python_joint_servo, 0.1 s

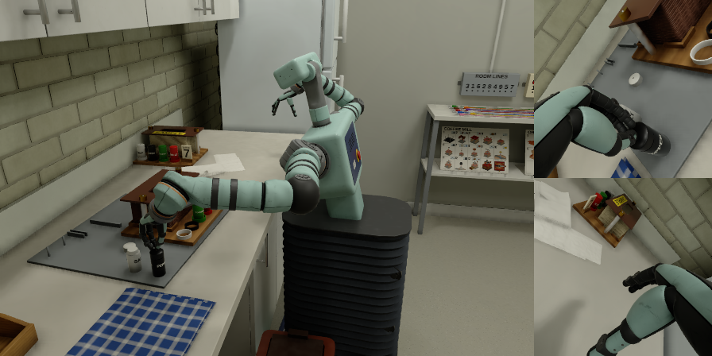R joints -30 83 88 133 137 -111 70, 326 -391 193, 0 0 -100, 100 0 0, 81, tips 13 -10 103, 18 89 104, 3 90 105. L joints 133 134 -116 87 137 -78 -16, 387 619 92, 0 0 -100, -97 23 0, 1, tips 13 -34 102, 19 -48 104, 5 -48 104. Torso joints 146. Base. Camera -150 1392 640, 28 -88 -38, -95 -30 -1
right.servo_j([-0.524, 1.448, 1.531, 2.328, 2.390, -1.944, 1.217])
right.gripper.move(0.081)
right.move_thumb(0.013, -0.010, 0.103)
right.move_index(0.018, 0.089, 0.104)
right.move_middle(0.003, 0.090, 0.105)
left.servo_j([2.329, 2.332, -2.016, 1.521, 2.390, -1.367, -0.275])
left.gripper.move(0.001)
left.move_thumb(0.013, -0.034, 0.102)
left.move_index(0.019, -0.048, 0.104)
left.move_middle(0.005, -0.048, 0.104)
torso.move(0.146)
base.move(0.000, 0.000, 0.000)

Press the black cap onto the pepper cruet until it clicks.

left.move_thumb(0.013, -0.036, 0.102)
left.move_index(0.019, -0.046, 0.104)
left.move_middle(0.005, -0.046, 0.104)
